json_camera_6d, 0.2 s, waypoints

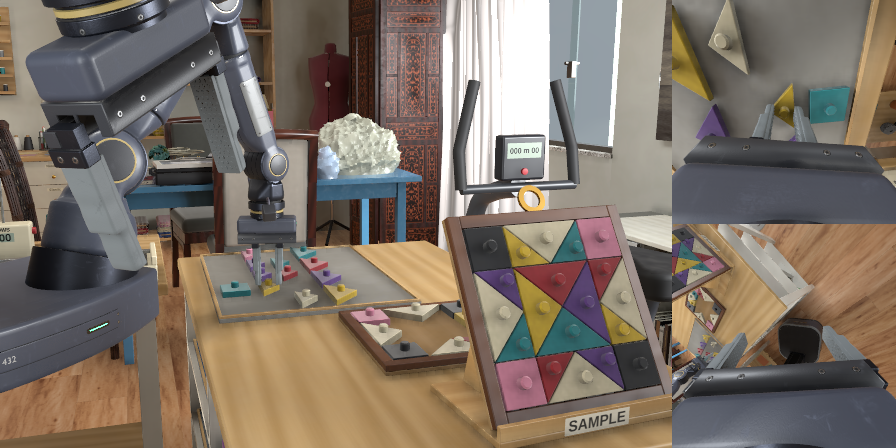R -103 -17 470, 20 84 51, -41 54 -74, 110. L -131 105 1373, 1 98 19, -100 2 -5, 28. Base. Camera 1197, -1 -98 -19
{"right": {"position": [-0.103, -0.017, 0.470], "rotation": [0.892, 0.064, -0.448, -0.408, 0.541, -0.735], "gripper": 0.110}, "left": {"position": [-0.131, 0.105, 1.373], "rotation": [0.057, 0.186, -0.981, -0.998, 0.018, -0.055], "gripper": 0.028}, "base": [0.000, 0.000, 0.000]}

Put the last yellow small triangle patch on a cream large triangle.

{"right": {"position": [-0.103, -0.017, 0.470], "rotation": [0.892, 0.065, -0.448, -0.408, 0.542, -0.734], "gripper": 0.110}, "left": {"position": [-0.131, 0.105, 1.372], "rotation": [0.058, 0.186, -0.981, -0.998, 0.018, -0.055], "gripper": 0.015}, "base": [0.000, 0.000, -0.001]}
